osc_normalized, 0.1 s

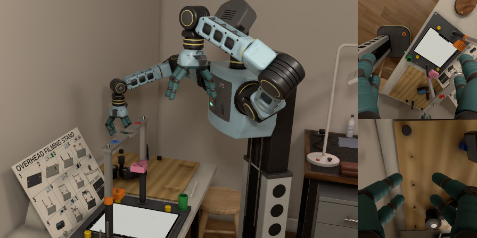R 397 -504 147, 0 1 -100, -83 56 1, 40, tips 18 -28 131, 19 28 131, -19 27 131, -19 -28 131. L 312 234 513, 0 0 -100, 100 0 0, 112, tips 19 66 131, 19 -66 131, -19 -66 131, -19 66 131. Base. Camera 744 1425 820, -30 -91 -29, -95 30 4

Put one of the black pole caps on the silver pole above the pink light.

[-0.022, -0.086, -0.118, 0.000, 0.000, 0.000, 0.28, 0.000, 0.000, 0.000, 0.000, 0.000, 0.000, 0.000, 0.000, 0.000, 0.000, 0.000, 0.000, 0.000, 0.000, 0.000, 0.000, 0.000, 0.000, -1.00, 0.000, 0.000, 0.000, 0.000, 0.000, 0.000, 0.000, 0.000, 0.000, 0.000, 0.000, 0.000, 0.000, 0.000, 0.000]
